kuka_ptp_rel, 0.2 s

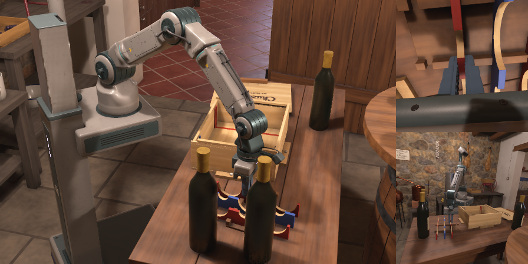R joints 70 51 -6 80 6 49 -24, 226 -582 49, 0 1 -100, -81 -58 0, 8. Torso joints 514. Base. Camera -449 -1513 913, 42 76 -50, 88 -48 0

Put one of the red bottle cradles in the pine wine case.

PTP_REL {A1 -0.10, A2 -1.63, A3 -0.16, A4 -0.01, A5 -0.12, A6 1.62, A7 0.08}
GRIP(0.0)
